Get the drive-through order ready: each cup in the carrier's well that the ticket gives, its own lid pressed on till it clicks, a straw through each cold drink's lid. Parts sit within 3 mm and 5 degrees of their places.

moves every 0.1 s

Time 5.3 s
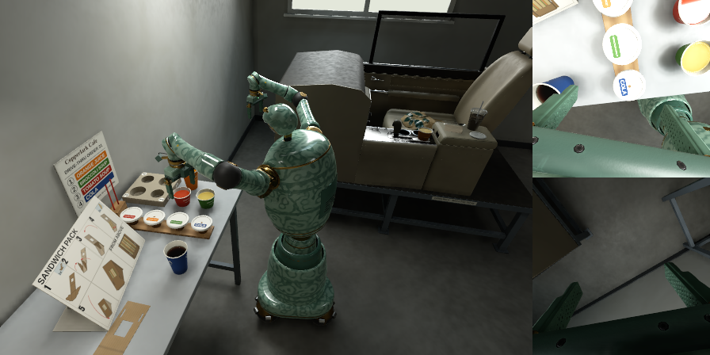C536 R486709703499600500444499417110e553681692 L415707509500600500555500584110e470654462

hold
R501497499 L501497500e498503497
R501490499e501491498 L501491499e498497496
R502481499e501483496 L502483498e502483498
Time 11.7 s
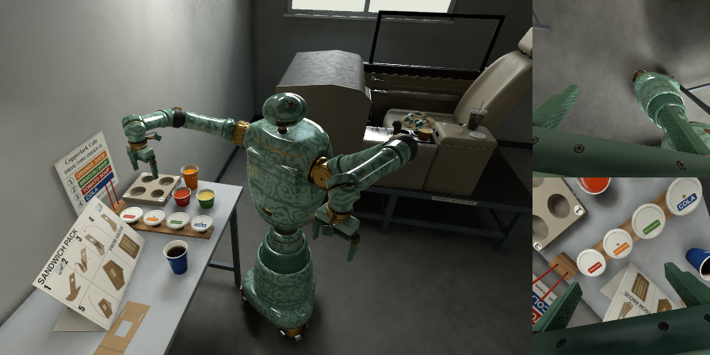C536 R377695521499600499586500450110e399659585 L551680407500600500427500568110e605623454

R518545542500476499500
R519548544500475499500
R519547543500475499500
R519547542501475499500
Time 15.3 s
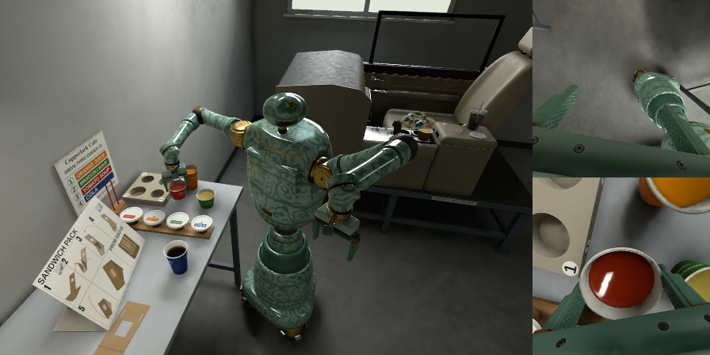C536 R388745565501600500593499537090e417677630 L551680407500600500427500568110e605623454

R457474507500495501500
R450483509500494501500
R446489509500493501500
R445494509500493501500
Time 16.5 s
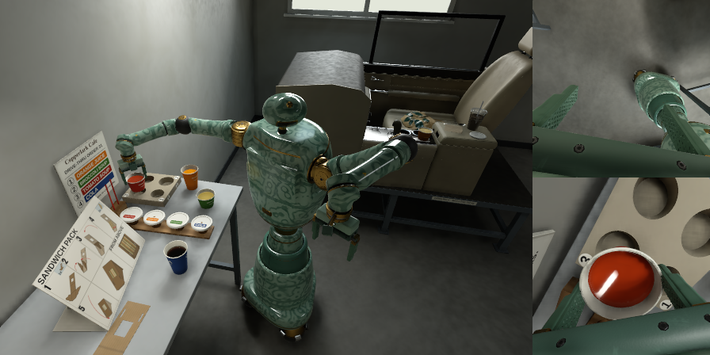C536 R336742574500600500582500558090e401678604 L550680407500600500427500568110e605624455

hold
hold
hold
R496504504
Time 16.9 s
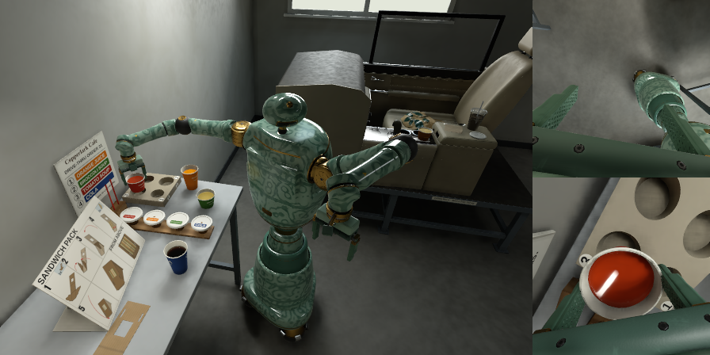C536 R335743574500600500582500558090e401678603 L551680407500600500427500568110e605623455

R493510507
R494515506
R497518503
R499520502
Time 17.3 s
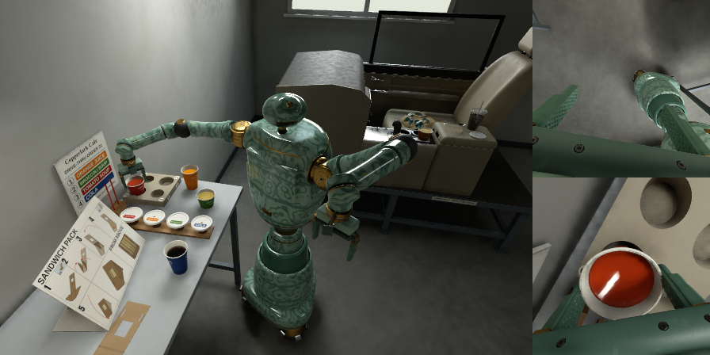C536 R333750576500600500582500558090e400681600 L550680407500600500427500568110e605623455

R500520501
R501517500
R501512500
R501506500
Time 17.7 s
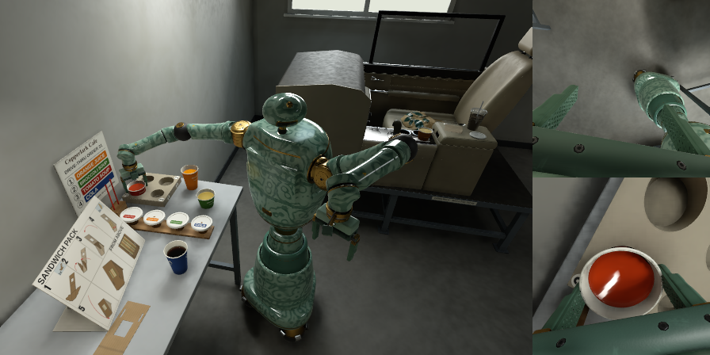C536 R333757576500600500582500558090e400684598 L550680407500600500427500568110e605624455

hold
hold
hold
R500499500
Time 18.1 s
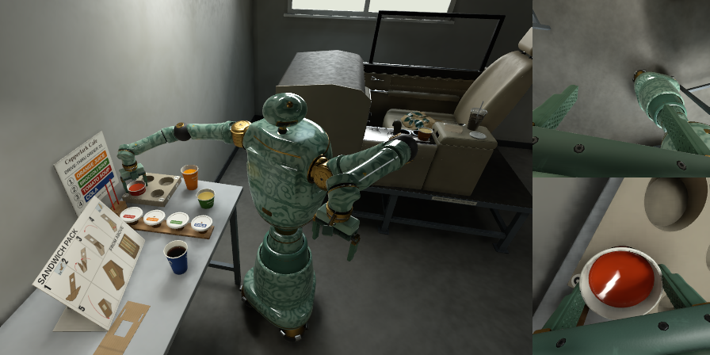C536 R333757576500600500582500558090e400684598 L551680407500600500427500568110e605623455

hold
hold
hold
R500500500500500500520
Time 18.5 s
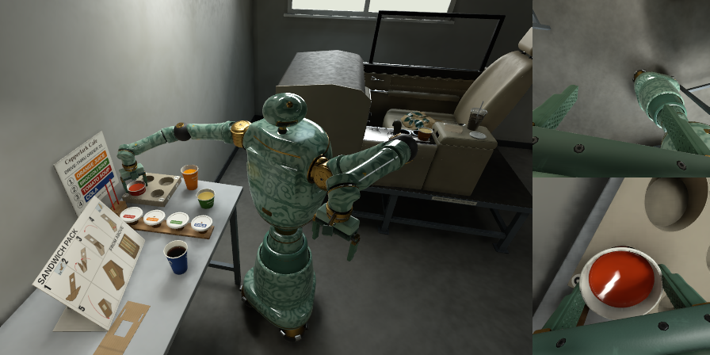C536 R333757576500600500582500558090e400685598 L551680407500600500427500568110e605624455

hold
hold
hold
R501496501
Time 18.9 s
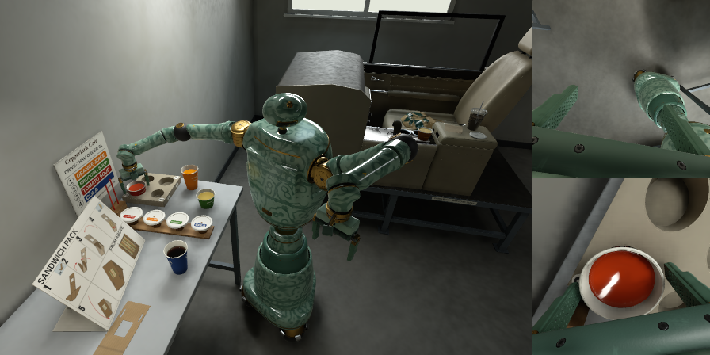C536 R333757576500600500582500558110e400685598 L551680407500600500427500568110e605623455

R501488501
R501482501
R502480501500499500500
R508481502500496500500
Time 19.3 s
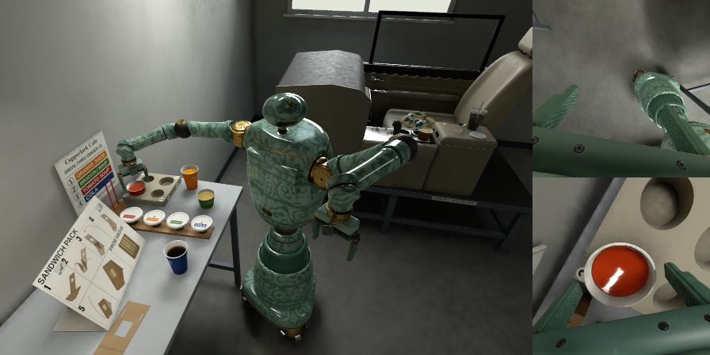C536 R334750576500600500581500559110e400682600 L551680407500600500427500568110e605623455

R520481506500489500500
R534481510500482499500
R547482514500475499500
R554483516500470499500
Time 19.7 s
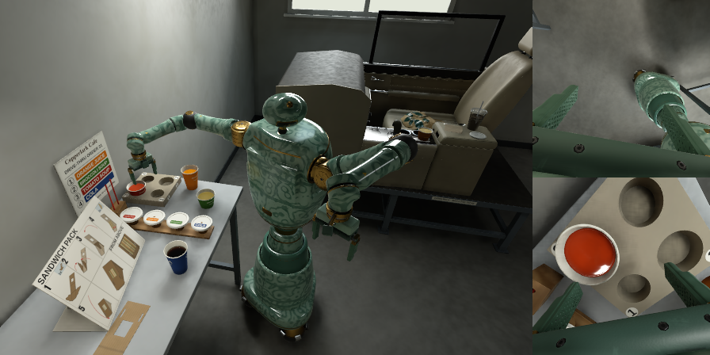C536 R349742581499600500561500579110e407678617 L551680407500600500427500568110e605623455

R559484518499468499500
R560484518499467499500
R560485518500467499500
R561486518500467498500e541499535
